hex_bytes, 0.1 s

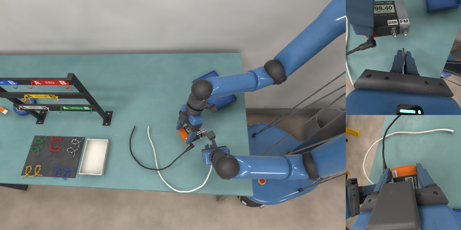R -27 870 336, -32 86 -40, -50 20 84, 69. L 74 903 277, -15 84 52, 98 7 16, 11. Camera 1006, -8 90 44, 100 9 0

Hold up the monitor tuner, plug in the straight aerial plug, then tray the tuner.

8008008008008008005E58497DB7AB8F7785789FFF
